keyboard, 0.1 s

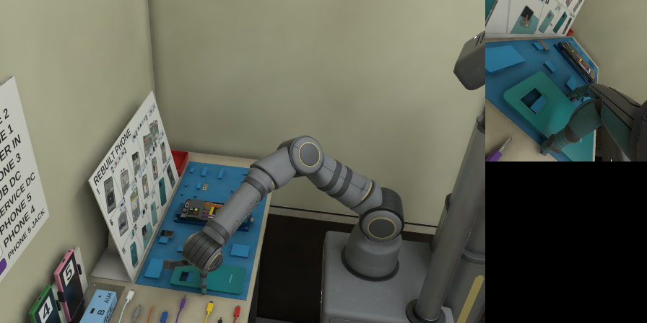R -57 917 840, 1 100 1, 17 -1 99, 81, tips 13 -10 103, 17 89 104, 3 90 105. Base. Camera 928, 2 57 82, 100 -3 0

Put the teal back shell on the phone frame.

> x5 middle 0 -3 0
